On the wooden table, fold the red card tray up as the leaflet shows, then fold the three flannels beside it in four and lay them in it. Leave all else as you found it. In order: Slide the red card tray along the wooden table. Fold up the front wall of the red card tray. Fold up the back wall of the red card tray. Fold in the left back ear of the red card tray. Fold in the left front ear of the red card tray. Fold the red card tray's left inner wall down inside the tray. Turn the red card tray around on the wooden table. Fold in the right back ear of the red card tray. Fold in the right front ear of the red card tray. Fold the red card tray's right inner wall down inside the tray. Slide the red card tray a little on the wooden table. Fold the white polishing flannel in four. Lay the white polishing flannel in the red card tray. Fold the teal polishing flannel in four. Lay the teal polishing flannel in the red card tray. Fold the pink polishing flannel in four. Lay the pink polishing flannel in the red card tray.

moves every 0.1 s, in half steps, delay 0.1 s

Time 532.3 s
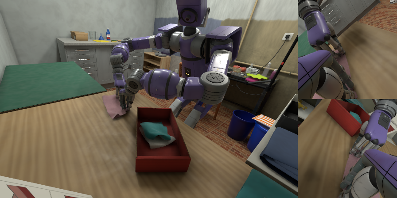C527 R466596440496600498532499405004t514532626i522550626m504552626r487550622e463533534 L479597411496600499552501414003t514465625i521446626m504447626r487452621e560543365

Rt502519494i499491497m501495497 Lt501492499i500506498m500502499
Rt502523492i498489495m501494496 L501508497t501492499
Lt501490497i500504498m501505497
Ri498489496m500493497 Lt502486495i499506498m501507497
Lt503482492i499509496m501509496
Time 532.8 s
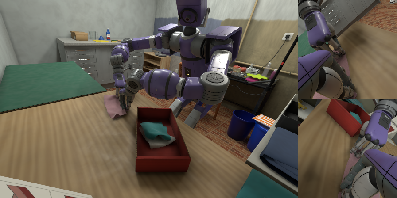C527 R466597439497600498532499405000t512537624i520550625m504551625r487547622e463533534 L479597411496600499551501414000t514460625i521451625m504448626r487453621e560543365

Lt503483493
hold
hold
hold
R497502502 L502500496
R497496502 L501494494
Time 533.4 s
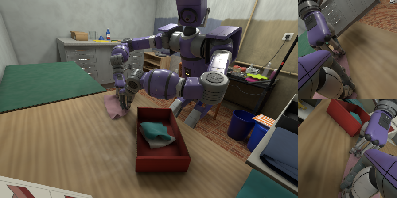C527 R466597439497600498533499405000t512536624i521549625m503551626r487547622e463533534 L479597411496600499551501414000t513456623i522451625m504450626r487453621e560543365

R496492501 L499490496
R497486499 L496486498m500505498
R496478498 L494478499
R492472495 L493472497
R492470495 L492472495
